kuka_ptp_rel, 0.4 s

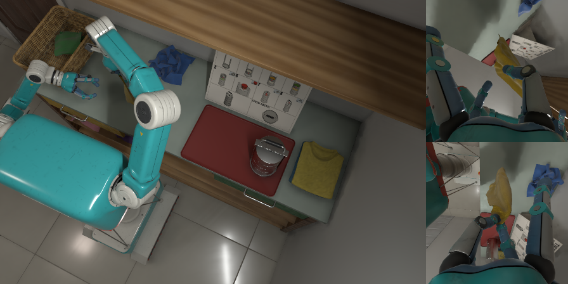R joints 145 42 -104 86 144 -87 102, 381 -52 380, 1 0 -100, 77 -64 1, 0, tips 0 -2 123, 83 0 119, 0 4 127, -76 0 122. L joints 22 37 -4 140 -99 78 79, 354 129 177, 26 -84 -47, 95 30 -1, 30, tips 0 22 123, 96 0 108, 0 -22 123, -90 0 114. Torso joints 380. Base. Camera -44 -583 1330, 31 14 -94, 40 -92 0

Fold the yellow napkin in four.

R: PTP_REL {A1 -1.39, A2 0.91, A3 1.50, A4 -0.22, A5 -1.39, A6 -1.33, A7 8.80}
R: GRIP(0.4)
L: PTP_REL {A1 -0.01, A2 -0.92, A3 -1.78, A4 2.19, A5 -4.03, A6 -0.26, A7 3.56}
L: GRIP(30.2)
SET_torso({t1 -0.8})
